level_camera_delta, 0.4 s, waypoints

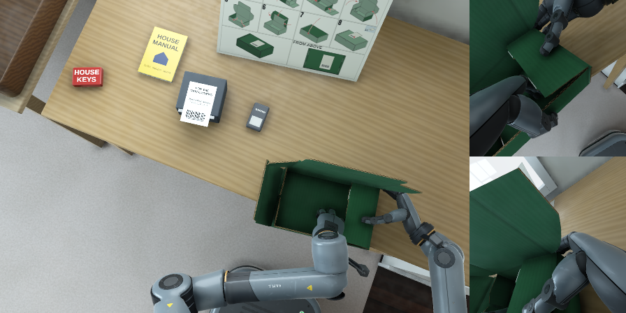R 351 1055 57, -94 27 19, 26 25 93, 96, tips 23 -12 121, 29 104 124, 6 107 124, -18 107 121. L 240 1086 -49, -8 93 -36, -36 -36 -86, 50, tips 25 -43 120, 29 -106 123, 6 -113 122, -18 -107 121. Base. Camera 1888, 0 99 16, 100 0 0

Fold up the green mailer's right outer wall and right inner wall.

R496506506501502498492t485505500i501505498m500499501r500500500 L499509498495500502497t500496498i500500500m500498501r500500500 B500500500
